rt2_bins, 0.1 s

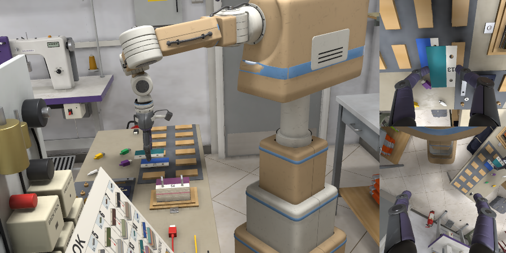R 284 31 527, 0 0 -100, 0 100 0, 126, tips 0 -74 146, 0 74 147. L 207 491 73, 0 0 -100, -82 58 0, 50, tips 0 33 146, 0 -33 146. Base. Camera -803 1058 623, 75 -55 -38, -61 -79 -6

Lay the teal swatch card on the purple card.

0 127 128 128 128 128 128 0 128 128 128 128 128 128 108 124 135 128 128 128 184 128 128 128 128 128 128 128 128 128
